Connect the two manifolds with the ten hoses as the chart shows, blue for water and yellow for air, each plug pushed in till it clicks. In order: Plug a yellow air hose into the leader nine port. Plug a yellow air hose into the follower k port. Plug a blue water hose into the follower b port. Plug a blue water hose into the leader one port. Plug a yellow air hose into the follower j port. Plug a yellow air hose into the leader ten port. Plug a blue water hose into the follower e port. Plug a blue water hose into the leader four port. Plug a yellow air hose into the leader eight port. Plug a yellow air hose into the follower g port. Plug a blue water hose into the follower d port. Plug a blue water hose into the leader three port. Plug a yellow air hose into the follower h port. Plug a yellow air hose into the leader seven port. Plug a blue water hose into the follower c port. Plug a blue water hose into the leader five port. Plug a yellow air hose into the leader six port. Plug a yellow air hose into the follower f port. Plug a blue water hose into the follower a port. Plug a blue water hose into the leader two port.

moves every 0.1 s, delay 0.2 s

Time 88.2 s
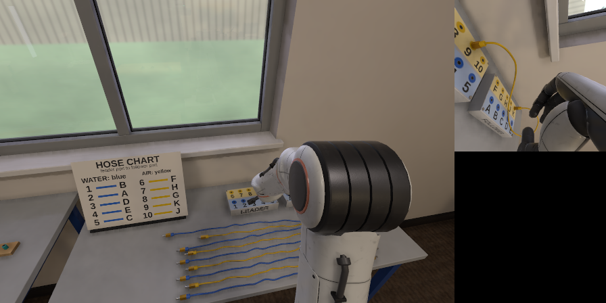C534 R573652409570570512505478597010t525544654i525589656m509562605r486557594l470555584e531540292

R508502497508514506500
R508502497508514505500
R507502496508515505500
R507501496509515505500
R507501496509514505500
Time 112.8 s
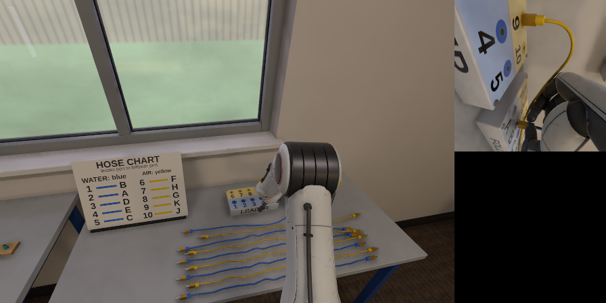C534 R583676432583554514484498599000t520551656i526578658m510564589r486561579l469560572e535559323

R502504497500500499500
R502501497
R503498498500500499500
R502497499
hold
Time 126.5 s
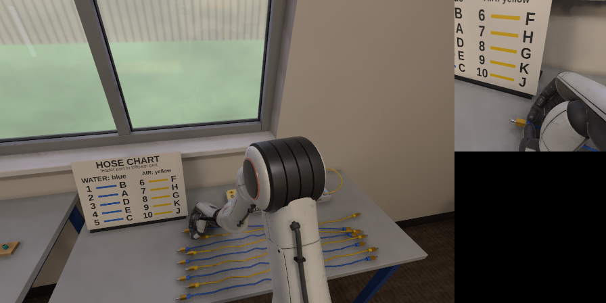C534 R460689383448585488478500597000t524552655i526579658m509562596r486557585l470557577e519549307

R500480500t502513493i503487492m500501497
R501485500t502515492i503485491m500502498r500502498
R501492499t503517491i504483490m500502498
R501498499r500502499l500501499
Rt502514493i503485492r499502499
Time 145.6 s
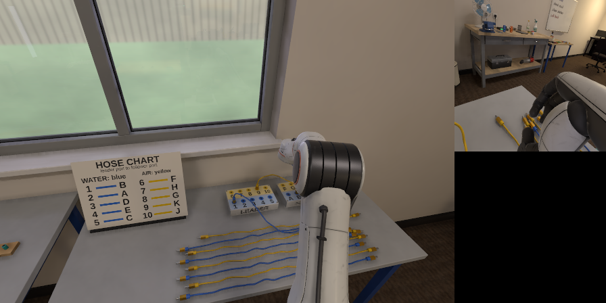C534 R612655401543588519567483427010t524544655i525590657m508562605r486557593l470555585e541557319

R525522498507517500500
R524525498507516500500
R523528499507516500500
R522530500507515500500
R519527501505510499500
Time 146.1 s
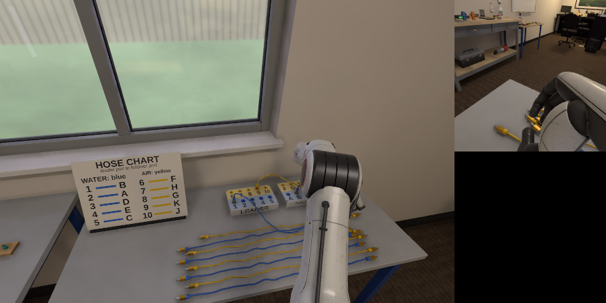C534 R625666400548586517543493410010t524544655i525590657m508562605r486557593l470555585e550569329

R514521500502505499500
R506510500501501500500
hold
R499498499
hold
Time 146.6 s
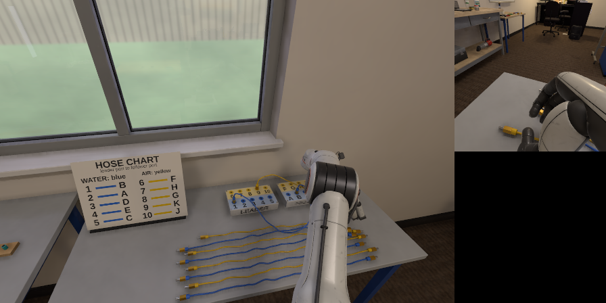C534 R634679401551585514527500404010t524544655i525590657m508562605r486557593l470555585e557582335

hold
R500499499
R499499499
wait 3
R506507502500499500500
R512514505500498500500
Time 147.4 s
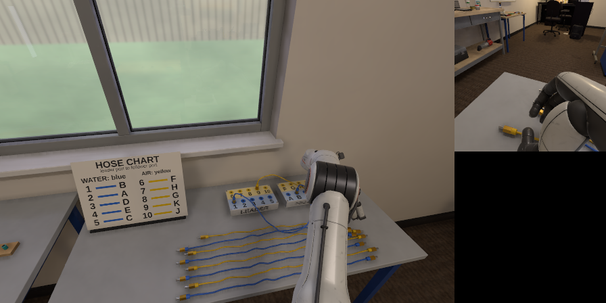C534 R634679401551585514527500404010t524544655i525590657m508562605r486557593l470555585e557581335

R515518506
R513516505501498500500
R510515503
R508512502
R505510501
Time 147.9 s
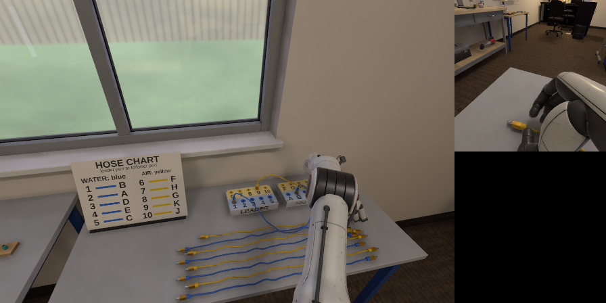C534 R639686403550585515530500404010t524544655i525590657m508562605r486557593l470555585e560589338

R503507500
hold
hold
hold
R499499499
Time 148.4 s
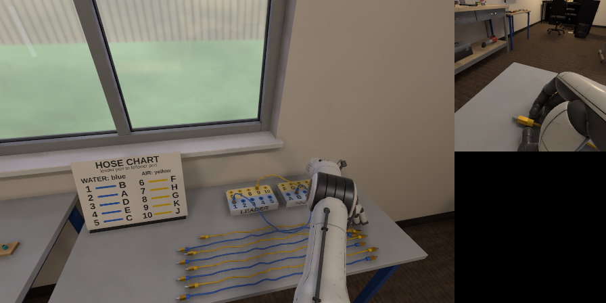C534 R642692404550585516530500405010t524544655i525590657m508562605r486557593l470555585e561593339

hold
R499499499
hold
R499499499
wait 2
Rt500505500i500495500
hold
Ri501495500
Rt500502500i501494500
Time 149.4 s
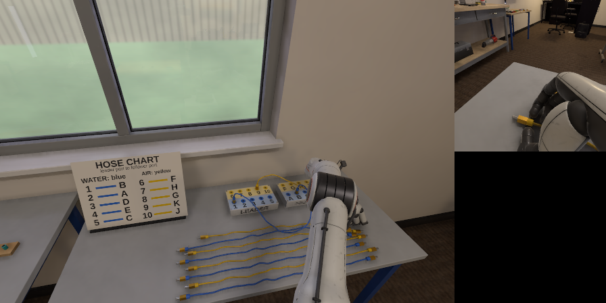C534 R642692404550585516530500405009t524545655i525589657m508562605r486557593l470555585e561593339

Rt500502500
Rt500503500i500494500
Rt500504500i500494500
Rt500504500i501494500
Rt501502498i501496497
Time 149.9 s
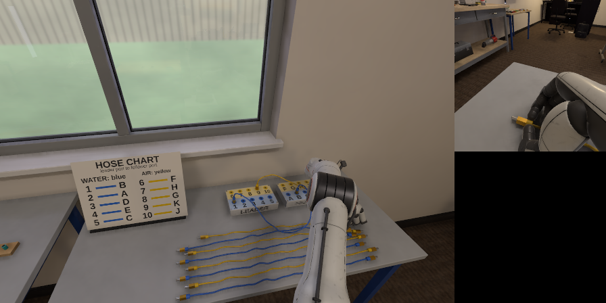C534 R642692404550585516530500405000t524550655i526581657m508561605r486557593l470555585e561593339

Rt501510494i502489492m500500497r500500497l500501497
Rt502518490i503482488m501500495r500500496l501500496
Rt502514493i502487492r500500496l501501496
R499497499t502509496i501491495m500500495r500500496l501501496
R499495499m500500496r500500496
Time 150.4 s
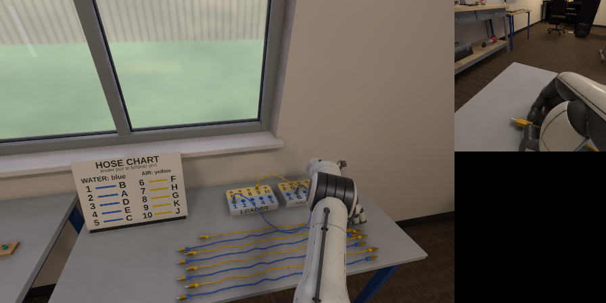C534 R642692404550585516530500405000t524551654i527578657m509562602r486557591l470556582e561593339

R499491499m500500496r500501496l500501497
R500489499m500500496r500501496l500501497
R500486499m500500496r499501496l500501497
R500482499m500500496r499501496l500501497
R499478500m500501496l500501497
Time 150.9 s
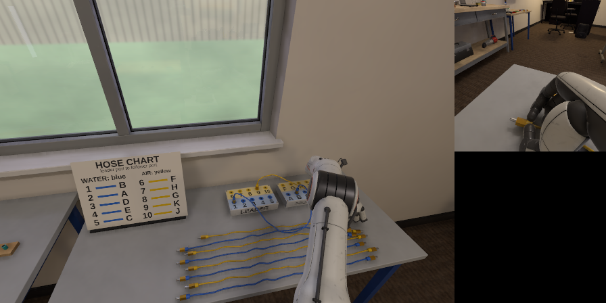C534 R642689404550585516531500405000t524551654i526578657m509562595r486558585l470558576e561591338

R499479499r500502498
R500485499
R500493499m500501499r500502499
hold
hold
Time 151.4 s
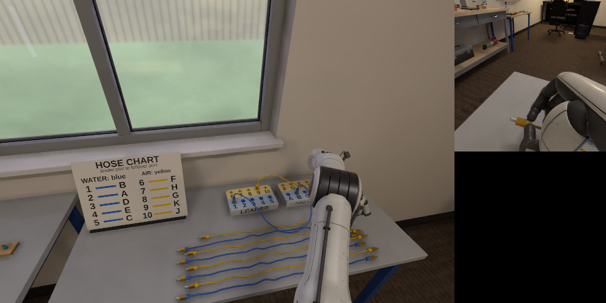C534 R642679405550585517531501405000t524551654i526578657m509563590r486560580l469559573e560586336

hold
hold
hold
R499487500501501500500
R498476501503502502500
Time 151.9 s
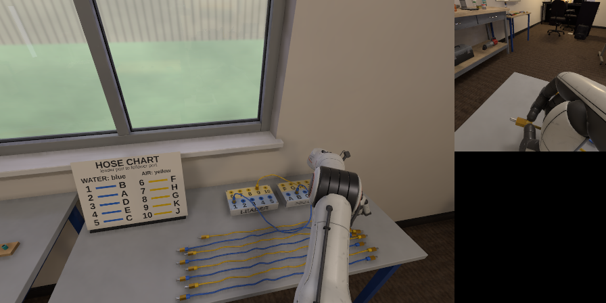C534 R642679404550585516530500405000t524551654i526578657m509564589r486561580l469559572e560586336

R497473502508503506500t503510495i501490494
R497478501511505509500
R497480502513506510500
R496480503514506511500t503512494i502488493
R496481502514505511500t504514493i503486492
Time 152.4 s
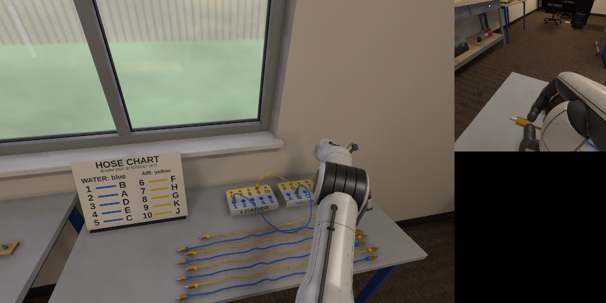C534 R641670406545586523525512404000t524551654i526578657m509564589r486561580l469559572e561580332

R496483502514505511500t504517492i504484491
R496483502514506512500t504519490i504483489
R496483503514506512500t503520489i500480486
R496484503514505511500
R495485503514505511500t505522489i504478486r499501499
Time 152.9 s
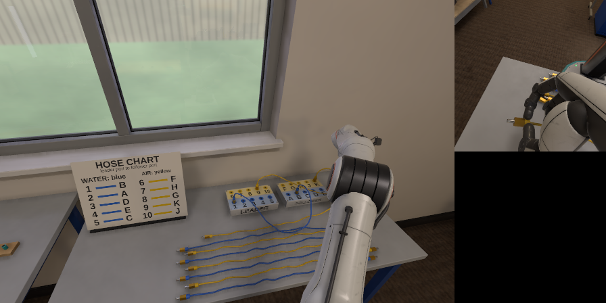C534 R638661409531586541509540409000t524552654i534578658m509564589r486561580l469559572e564570324

R495485503514506511500
R495485503513506511500
R494486504513506511500
R494486504514506511500
R493487505514506511500
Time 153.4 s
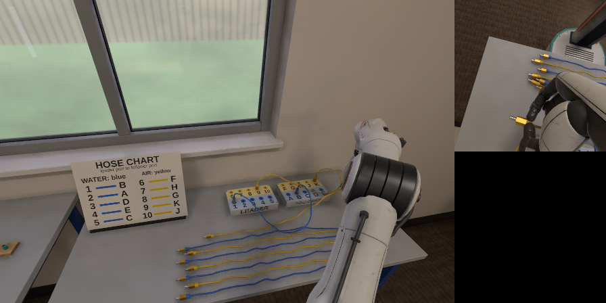C534 R635653412521578559488562422000t525553655i527579658m509564589r485561579l469559572e566563316

R493488505514507511500
R492490506513507511500
R491491506513507511500
R490492507513507511500
R491492508512508511500
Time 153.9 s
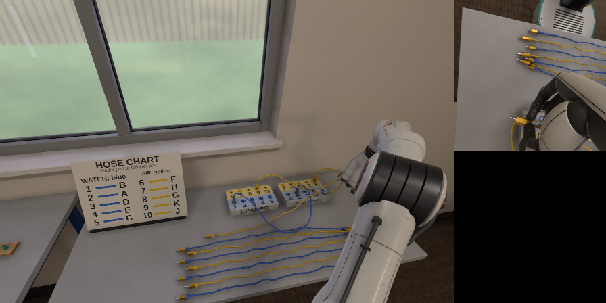C534 R632646416516567573468573440000t525553655i527579658m509564589r485561579l469559572e567559310

R491494508512508512500
R490496508512508512500
R489496509511508512500
R489497509511509512500
R489499509510509512500
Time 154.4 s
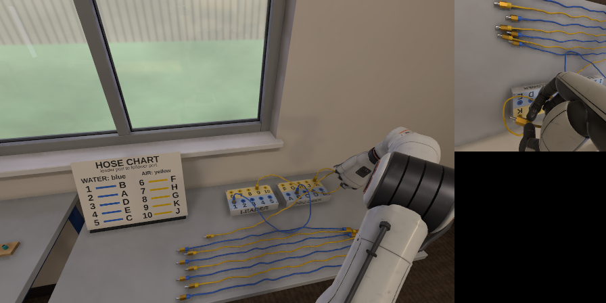C534 R627642423516551585442574467000t525553655i527579658m509564589r485561579l469559572e568556305

R489499509510509512500
R488499510510510512500
R488499510509511511500
R488499510508511512500
R487500510508511512500
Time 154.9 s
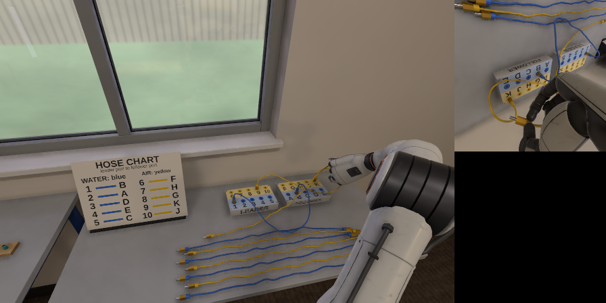C534 R621640429522539589422562492000t525553655i527579658m509564589r485561579l469559572e567554304

R487500510508511512500t505521489i504477485
R487500511508511512500
R487500511507511512500
R486501512506512512500t503522488
R485501513506512512500
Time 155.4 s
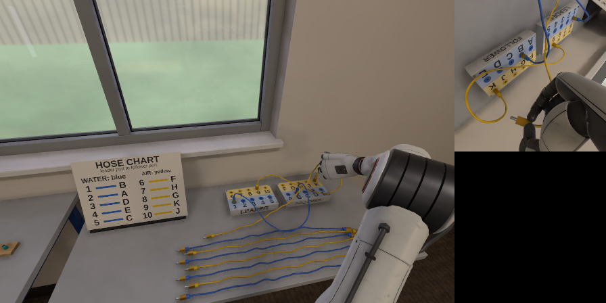C534 R616640436534532588411543518000t524553655i526579658m509564589r485561579l469559572e565553304

R485502513505512511500
R484503514505513512500
R484504514504513512500
R484508514503512512500
R484511514503512512500
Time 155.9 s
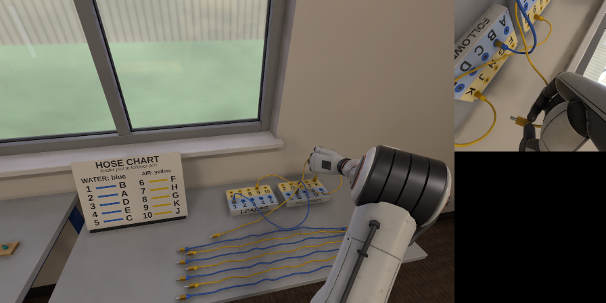C534 R610641443546533582411519542000t524552655i526578658m509564589r485561579l469559572e561553306

R485516513502513513500
R486519511501512512500
R490521507500508508500
R493520503500504504500
R497513500
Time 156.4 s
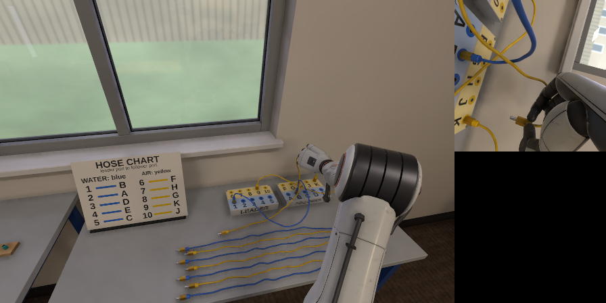C534 R603648450556543571422497563000t524552655i526578658m509564589r485561579l469559572e557556312

R498504499500500500500t503520489i505479487m500501500
Rt502516492i504483490m500501499r500501498l500501499
Rt502512494i503487492m500501498l500501498
R499501499t501511495i502488493m500500499l500500499
R499509499500500499500
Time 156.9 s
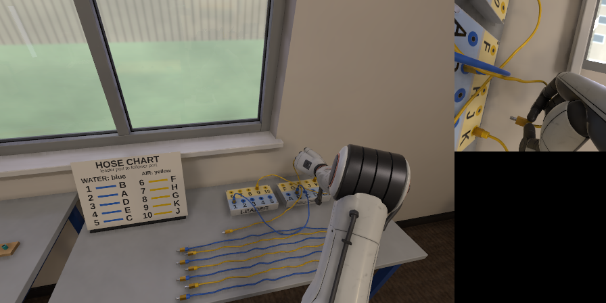C534 R602654451557545569425495565000t524552655i526578658m509564589r485561579l469560572e557558315

R500518498499500497500m500500501r500500501l501500501
R500522497499500496500t502512494i503487493l501500501
R499522497499500496500t501511495m500500501
R499522498i502488493
R500521499500500499500
